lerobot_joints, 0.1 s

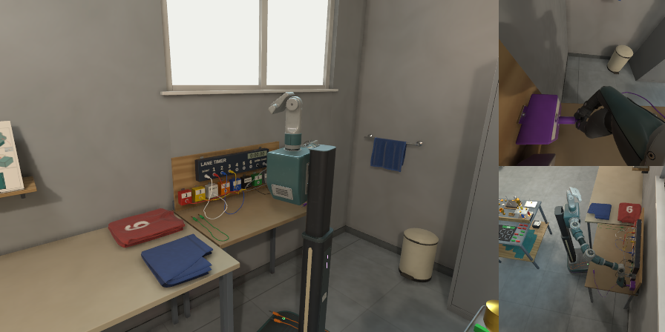R joints 80 71 -101 56 -113 62 -49, 516 -687 880, 47 -2 -88, -53 -81 -26, 0, tips 11 38 124, 22 50 126, 6 47 124, -10 40 60, -21 40 55. Torso joints 706. Base. Camera -602 1144 1556, 59 -76 -26, -79 -62 0
{"j1.pos": 79.5, "j2.pos": 71.1, "j3.pos": -101.4, "j4.pos": 55.8, "j5.pos": -112.6, "j6.pos": 61.7, "j7.pos": -49.4, "grip.pos": 0, "thumb_x.pos": 10.9, "thumb_y.pos": 37.6, "thumb_z.pos": 124.4, "index_x.pos": 22.3, "index_y.pos": 50.0, "index_z.pos": 125.5, "middle_x.pos": 6.3, "middle_y.pos": 47.4, "middle_z.pos": 124.2, "ring_x.pos": -10.0, "ring_y.pos": 40.0, "ring_z.pos": 60.1, "little_x.pos": -21.2, "little_y.pos": 39.9, "little_z.pos": 54.5, "t1.pos": 706.4, "forward.pos": 0.0, "left.pos": 0.0, "turn_left.pos": 0.0}

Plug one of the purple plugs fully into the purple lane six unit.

{"j1.pos": 79.2, "j2.pos": 69.6, "j3.pos": -101.2, "j4.pos": 53.7, "j5.pos": -111.9, "j6.pos": 60.8, "j7.pos": -50.3, "grip.pos": 1, "thumb_x.pos": 15.9, "thumb_y.pos": 48.5, "thumb_z.pos": 121.5, "index_x.pos": 22.7, "index_y.pos": 44.0, "index_z.pos": 123.6, "middle_x.pos": 5.8, "middle_y.pos": 45.4, "middle_z.pos": 123.2, "ring_x.pos": -10.0, "ring_y.pos": 41.0, "ring_z.pos": 59.2, "little_x.pos": -21.0, "little_y.pos": 40.3, "little_z.pos": 53.7, "t1.pos": 706.4, "forward.pos": -0.1, "left.pos": 0.1, "turn_left.pos": 0.0}
